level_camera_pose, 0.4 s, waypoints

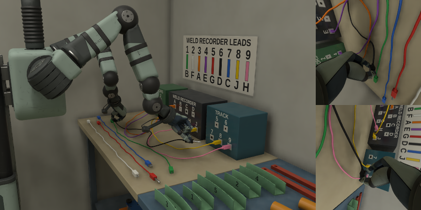R 115 381 1023, 59 77 -25, 39 0 92, 4, tips 12 26 105, 14 48 106, 5 37 55, -8 35 49. L -218 425 1421, -49 70 52, -87 -40 -29, 2, tips 13 -30 104, 13 -52 106, 6 -37 53, -9 -36 48. Base. Camera 466, 0 24 97, 100 0 0
R529595506559577475539500592004t500500500i500500500m500500500r500500500 L446606605451570552413460471002t500500500i500500500m500500500r500500500 B500500500

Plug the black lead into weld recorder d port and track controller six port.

R531593506562577485524500597000t501509497i501491497 L449605580460570560410458490001t501488496i501512496m500500499
